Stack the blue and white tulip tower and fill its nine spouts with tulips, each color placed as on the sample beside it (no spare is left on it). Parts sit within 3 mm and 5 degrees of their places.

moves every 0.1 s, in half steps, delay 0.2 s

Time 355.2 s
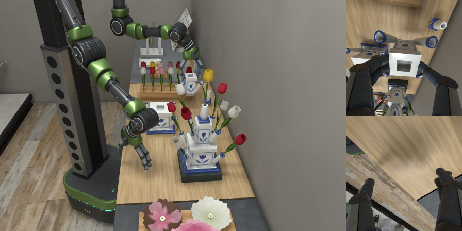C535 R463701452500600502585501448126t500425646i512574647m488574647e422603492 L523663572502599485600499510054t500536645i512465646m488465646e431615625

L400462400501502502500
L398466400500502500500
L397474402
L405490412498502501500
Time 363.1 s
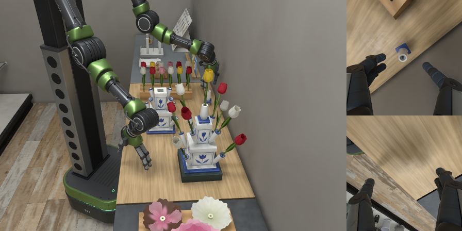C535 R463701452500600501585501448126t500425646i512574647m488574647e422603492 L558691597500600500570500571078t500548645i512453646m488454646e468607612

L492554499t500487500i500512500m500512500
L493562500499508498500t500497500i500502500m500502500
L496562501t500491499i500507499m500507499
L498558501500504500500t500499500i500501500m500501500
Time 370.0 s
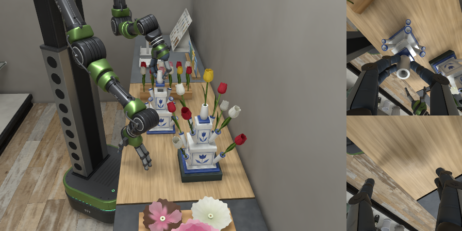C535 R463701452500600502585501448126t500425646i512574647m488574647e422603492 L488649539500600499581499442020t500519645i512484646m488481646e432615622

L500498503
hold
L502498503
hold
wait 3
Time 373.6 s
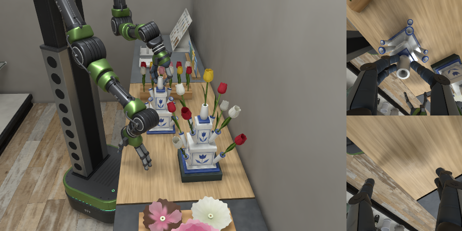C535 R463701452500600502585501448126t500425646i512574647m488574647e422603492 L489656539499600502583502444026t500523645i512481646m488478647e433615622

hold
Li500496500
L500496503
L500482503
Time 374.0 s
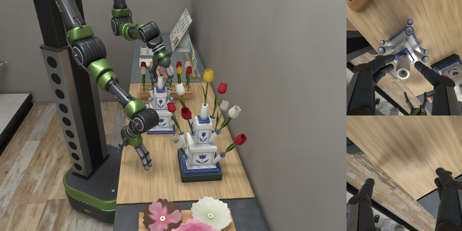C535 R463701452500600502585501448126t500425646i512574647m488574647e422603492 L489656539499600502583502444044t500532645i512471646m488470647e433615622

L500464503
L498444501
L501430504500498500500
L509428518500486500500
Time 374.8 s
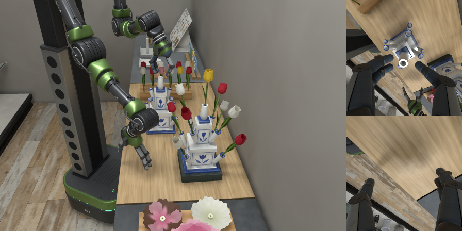C535 R463701452500600502585501448126t500425646i512574647m488574647e422603492 L491643542498600502587503451046t500532645i512469646m488469647e434615619

L559522606503424498500
L560524608505424496500
L560526608505424496500
L560526611506424495500
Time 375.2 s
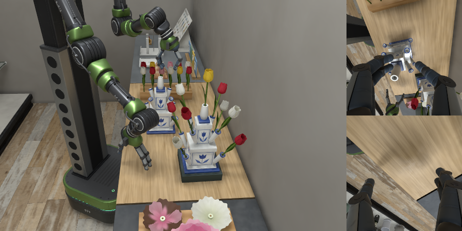C535 R463701452500600502585501448126t500425646i512574647m488574647e422603492 L500644557497600502599503489046t500532645i512469646m488469647e433615622

L560526611505424494500
L556528613507424492500
L555530614507424492500
L552530617507424490500
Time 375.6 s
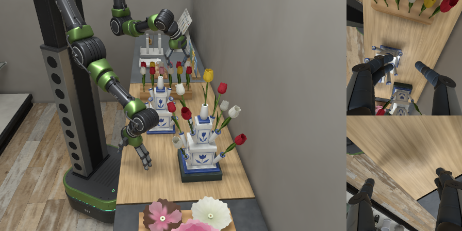C535 R463701452500600502585501448126t500425646i512574647m488574647e422603492 L510648574498600504595501531046t500532645i512469646m488469647e433615623

L551528615507424490500
L548524612506424488500
L544524607504424489500
L541524602504426489500
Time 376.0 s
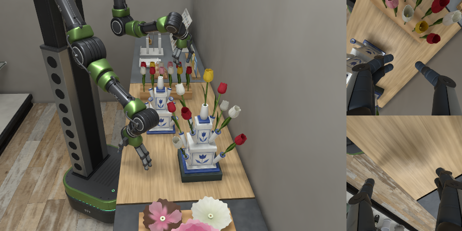C535 R463701452500600502585501448126t500425646i512574647m488574647e422603492 L519653593501600506574495567046t500532645i512469646m488469647e434615623

L536528593505430491500
L530536575504444492500
L520542555504460495500
L510534533502478496500
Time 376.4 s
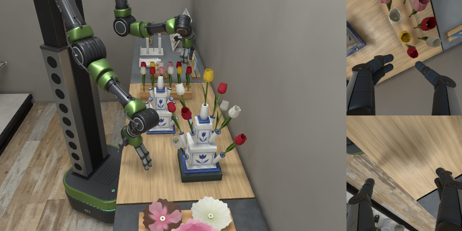C535 R463701452500600502585501448126t500425646i512574647m488574647e422603492 L526658609503600509541491591046t500532645i512469646m488469647e439615621

L503520518
hold
hold
hold
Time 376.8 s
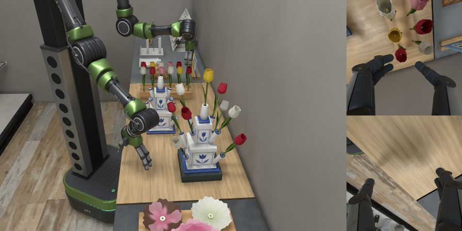C535 R463701452499600501585501448126t500425646i512574647m488574647e422603492 L528663614504599511528489595046t500532645i512469646m488469647e440615621

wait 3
L497500500
hold
hold
L497498500
hold
hold
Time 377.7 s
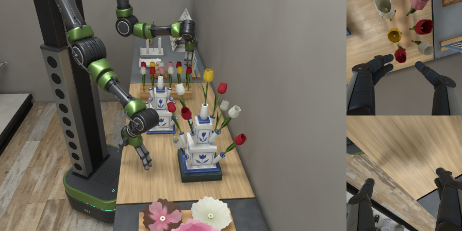C535 R463701452499600501585501448126t500425646i512574647m488574647e422603492 L528663614504599511528489595046t500532645i512469646m488469647e440615621

hold
L496514498500498500500
L494530495
L494544495
L495550496
L497550500
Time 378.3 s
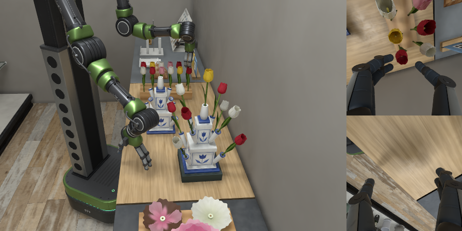C535 R463701452499600501585501448126t500425646i512574647m488574647e422603492 L527667613504599511527489596046t500532645i512469646m488469647e440615621

L497546500
L498530501
hold
hold
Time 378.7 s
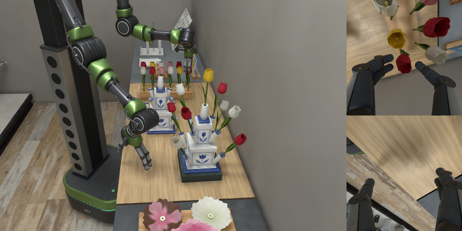C535 R463701452499600501585501448126t500425646i512574647m488574647e422603492 L527674613503599511527488596046t500532645i512469646m488469647e440615621

hold
L497500502
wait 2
Lt500496500i500503500m500504500
Lt500495500i500504500m500505500
Li500504500m500505500
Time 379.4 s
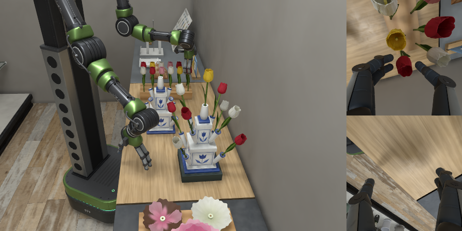C535 R463701452499600501585501448126t500425646i512574647m488574647e422603492 L527675613504599511527489596044t500531645i512470646m488470647e440615621

Lt500495500i500504500m500505500
Lt500495500i500504500m500505500
Lt500495500i500504500m500505500
Lt500495500i500504500m500505500
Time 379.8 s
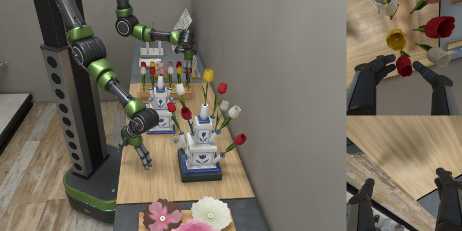C535 R463701452499600501585501448126t500425646i512574647m488574647e422603492 L527675613504599511527489596032t500525645i512475646m488476647e440615621

Lt500501500i500504500m500501500
Lt500501500i500504501
Li500504501
Li500504500
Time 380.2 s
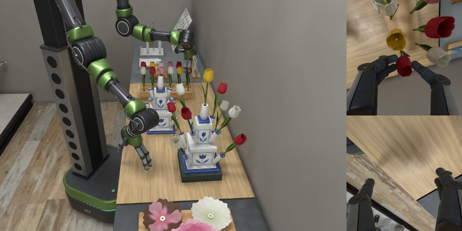C535 R463701452500600501585501448126t500425646i512574647m488574647e422603492 L527675613504599511527489596029t500524646i512479646m488478647e440615621

Li500506500
Li500506500
Li500501500m500501500
Lt500496499i500501499m500503499
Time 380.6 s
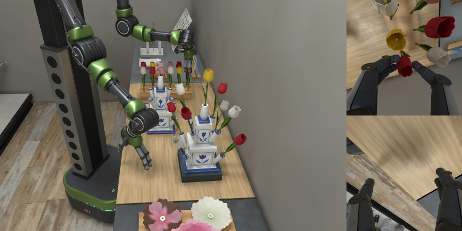C535 R463701452499600501585501448126t500425646i512574647m488574647e422603492 L527675613504599511527489596027t500525646i512484647m488478647e440615621

hold
L498496501i500502499
L498482501
L498462501
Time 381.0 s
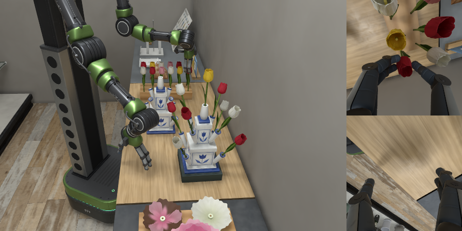C535 R463701452499600501585501448126t500425646i512574647m488574647e422603492 L527675613504599511527489596025t500523645i512484647m488479647e440615621

L498440501
L500426500
L509422488500506503500
L522426470500516507500
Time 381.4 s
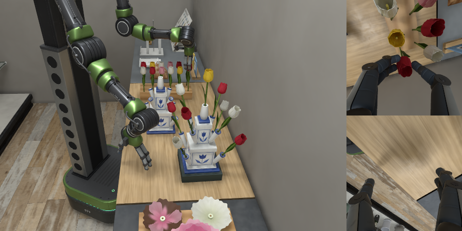C535 R463701452499600501585501448126t500425646i512574647m488574647e422603492 L527667613504599511527489596025t500523645i512484647m488479647e439615621

L544440439501532514500
L559458409500548520500
L565472387501558524500
L561480372500562523500
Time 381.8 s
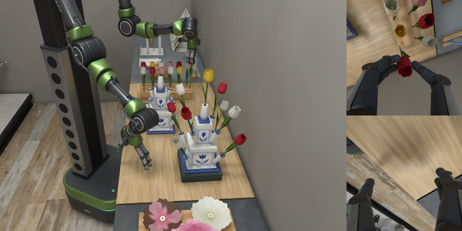C535 R463701452500600501585501448126t500425646i512574647m488574647e422603492 L533657605499599511541490591025t500523645i512484647m488479646e447614618

L548482365500564520500
L534484360501564517500
L517486358501564514500
L506488357500564513500
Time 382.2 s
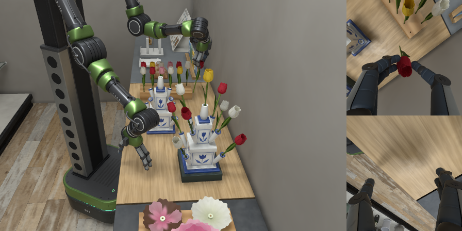C535 R463701452499600501585501448126t500425646i512574647m488574647e422603492 L542654584491599514570497571025t500523645i512484647m488479646e460609608

L495490355498562514500
L488492356497560515500
L483494357497560515500
L480494356495560516500
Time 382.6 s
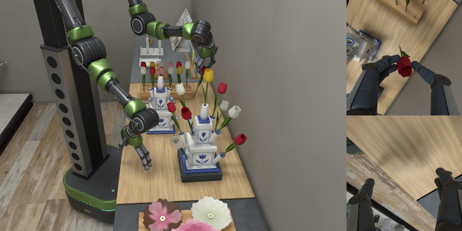C535 R463701452499600501585501448126t500425646i512574647m488574647e422603493 L542653561488598518591503542024t500523645i512484647m488479646e465605597

L476492357495562519500
L473490357494562522500
L467488359493562523500
L464486361491564525500
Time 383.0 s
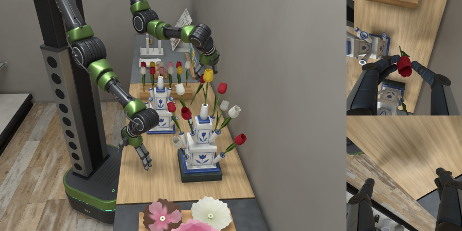C535 R463701452499600501585501448126t500425646i512574647m488574647e422603493 L538652537484596521599514509024t500523645i512484647m488479646e469598586

L459486368489562526500
L456490380491560525500
L454504407490550520500
L457516437491538515500
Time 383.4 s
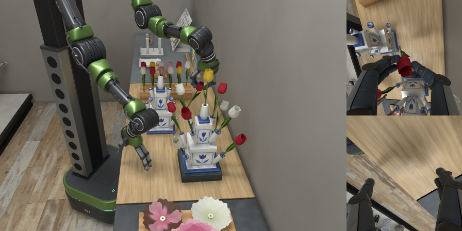C535 R463701452499600502585501448126t500425646i512574647m488574647e422603493 L532650515479595524593527474024t500523645i512484647m488479646e473588573

L468518469495522509500
hold
hold
hold
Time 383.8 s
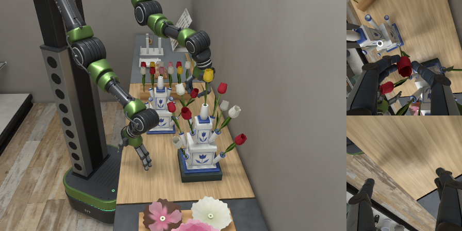C535 R463701452500600502585501448126t500425646i512574647m488574647e421603493 L527653506476594525585533458024t500523645i512484647m488479646e473585569

L500498503497500500500
hold
hold
L498498504500500500500
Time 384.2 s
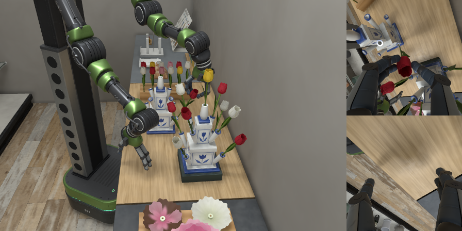C535 R463701452499600502585501448126t500425646i512574647m488574647e421603493 L527653506476594524585532458024t500523645i512484647m488479646e473585569

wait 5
L496498505
hold
hold
hold
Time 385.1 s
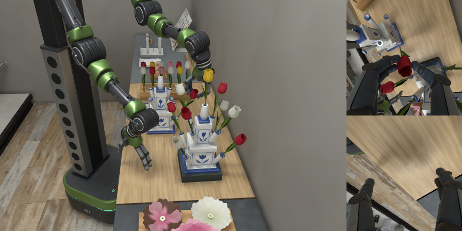C535 R463701452500600502585501448126t500425646i512574647m488574647e421603493 L527653506476594524585532458024t500523645i512484647m488479646e473585569

hold
L496502505503502500500
L493506508506502501500
L490514510506502501500
L487520513
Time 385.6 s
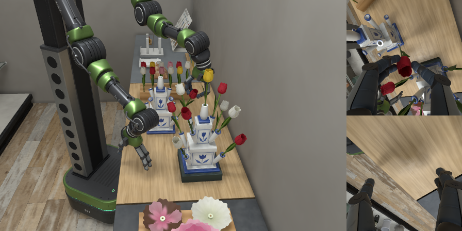C535 R463701452500600502585501448126t500425646i512574647m488574647e421603493 L526653507476594526584533458024t500523645i512484647m488479646e473585569

L487522513
L487522513
hold
L495508506t500498500i500503499
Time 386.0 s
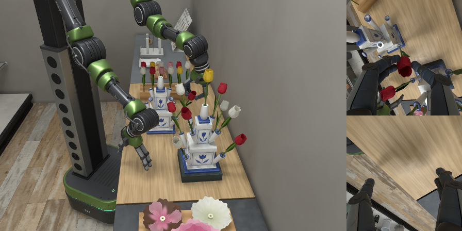C535 R463701452500600502585501448126t500425646i512574647m488574647e421603493 L524657508476593527584534458024t500523645i512484647m488479646e472586570

hold
hold
hold
hold
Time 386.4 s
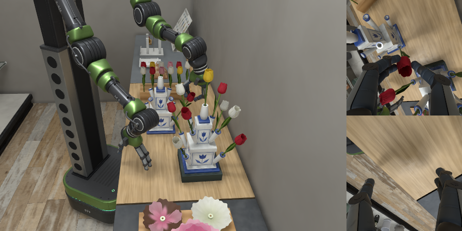C535 R463701452500600502585501448126t500425646i512574647m488574647e421603493 L524658509476593527584534458024t500523646i512484647m488479646e471586570

L492512509
L485528514
L477544520
L476550521
L477546520
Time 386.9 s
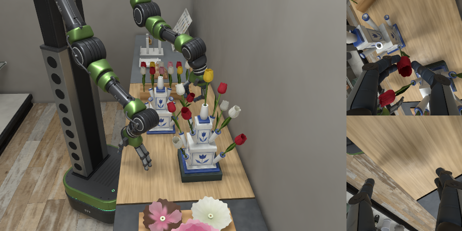C535 R463701452500600502585501448126t500425646i512574647m488574647e421603493 L523661509476593527584534458024t500523646i512484646m488479646e470588571

L482536516
L487522513
L493510508
hold
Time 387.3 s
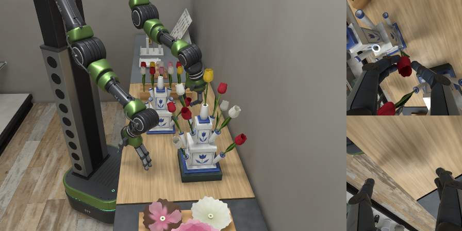C535 R463701452500600502585501448126t500425646i512574647m488574647e421603493 L520668512476593527584534458024t500523646i512484646m488479646e468591573

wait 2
Li500502499m500502500
Lt500499500i500501500m500501500
Lt500501500i500499500m500499500
Lt500502500i500497500m500497500
Lt500504500i500496500m500496500
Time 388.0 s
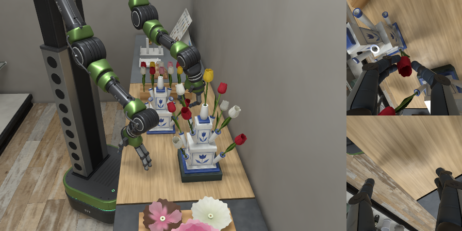C535 R463701452500600502585501448126t500425646i512574647m488574647e422603493 L519669512476593527584534458024t500523646i512484647m488479647e468591573

Lt500505500i500495500m500495500
Lt500506500i500488500m500494500
Li500490500
hold
